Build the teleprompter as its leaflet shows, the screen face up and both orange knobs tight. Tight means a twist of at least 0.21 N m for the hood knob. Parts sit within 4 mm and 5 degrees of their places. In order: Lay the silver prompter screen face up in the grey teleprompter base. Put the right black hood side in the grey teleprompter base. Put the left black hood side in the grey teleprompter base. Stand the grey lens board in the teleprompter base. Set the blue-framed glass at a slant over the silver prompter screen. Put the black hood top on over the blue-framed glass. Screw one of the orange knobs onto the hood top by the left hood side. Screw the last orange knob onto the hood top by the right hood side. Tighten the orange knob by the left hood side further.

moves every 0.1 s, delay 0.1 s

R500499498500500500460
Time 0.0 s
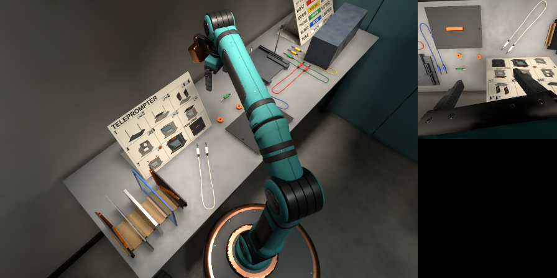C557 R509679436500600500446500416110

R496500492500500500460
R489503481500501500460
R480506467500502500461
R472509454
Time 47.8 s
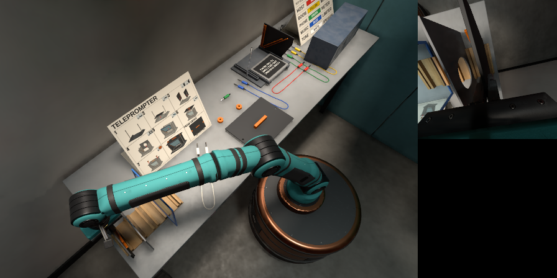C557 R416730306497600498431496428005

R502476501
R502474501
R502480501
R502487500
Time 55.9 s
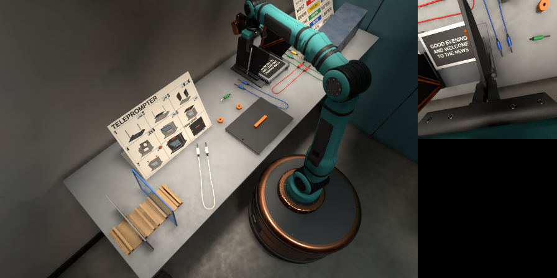C557 R554721533500600500430500428005

hold
R500499499
R500501499
R500504499
R500507499
R501509499
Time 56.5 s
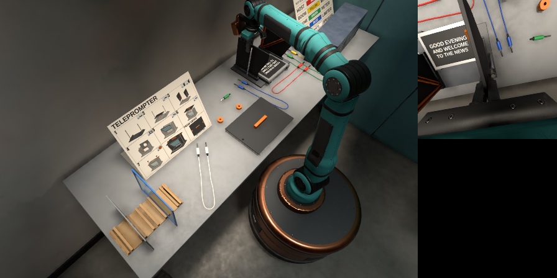C557 R554723534500600500430500428005

R501510499500500501500
R502510500499500501500
R501510500498500502500
R502508501
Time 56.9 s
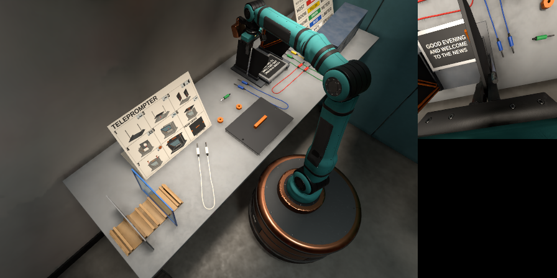C557 R555726534499600499431499428005

R501505500499500502500
hold
hold
R500499499
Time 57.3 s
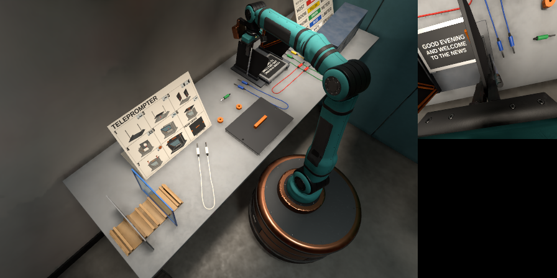C557 R555728534498600498431497428005

hold
hold
R500500499500500500522
hold
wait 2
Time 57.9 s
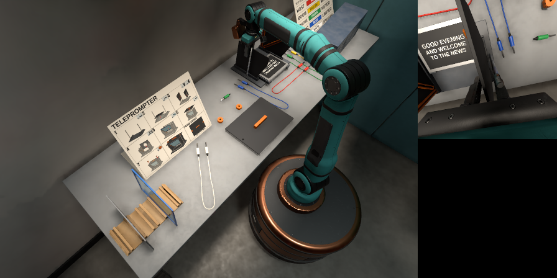C557 R555729534498600498431497428027

hold
hold
R501485499
R500471499
R495453497
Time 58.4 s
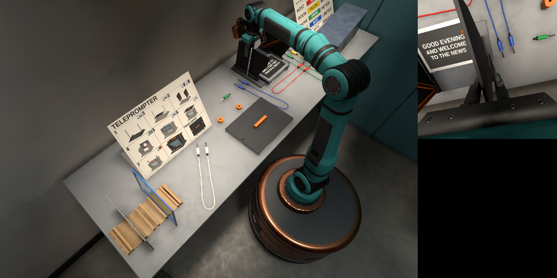C557 R555727534498600498431497428027

R488444494501500499505
R478444483502499499500
R470451470502499498500
R464465455
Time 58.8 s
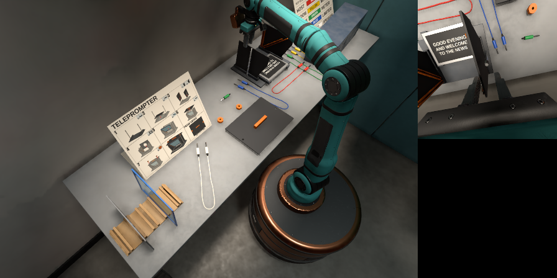C557 R551710532499600499431498428032

R463479446
R464491440
R465497437
R466501435
